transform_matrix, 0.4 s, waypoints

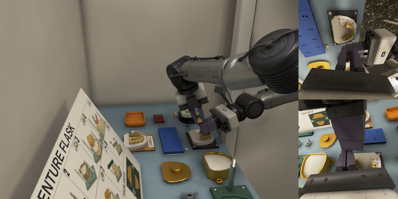R 467 -23 76, 84 42 -36, 43 -90 -5, 1. L 488 -32 111, -35 -9 -93, -92 -13 36, 13. Base. Camera 474 751 501, 21 -90 -39, -97 -22 -1
right matrix: 0.342 0.429 0.836 0.467 0.114 -0.902 0.416 -0.023 0.933 -0.047 -0.357 0.076; gripper: 0.001
left matrix: 0.156 -0.923 -0.353 0.488 -0.987 -0.132 -0.092 -0.032 0.038 0.362 -0.931 0.111; gripper: 0.013
base: 0.000 0.000 0.000

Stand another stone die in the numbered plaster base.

right matrix: 0.342 0.429 0.836 0.465 0.115 -0.902 0.416 -0.023 0.933 -0.047 -0.358 0.075; gripper: 0.016
left matrix: 0.173 -0.921 -0.348 0.489 -0.984 -0.151 -0.091 -0.033 0.031 0.358 -0.933 0.112; gripper: 0.008
